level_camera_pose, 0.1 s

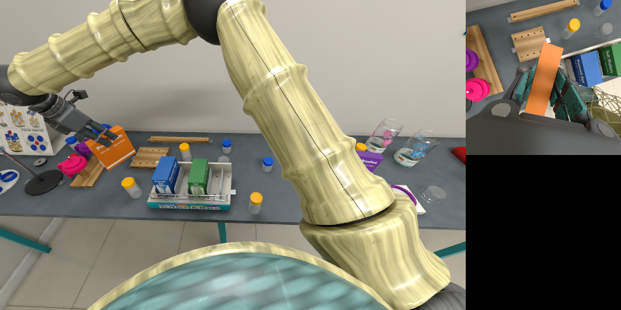R -437 399 459, 21 92 32, 82 1 -57, 34. Base. Camera 681, 0 73 68, 100 0 0
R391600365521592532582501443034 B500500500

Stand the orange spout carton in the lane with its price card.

R395598364526592528572501430033
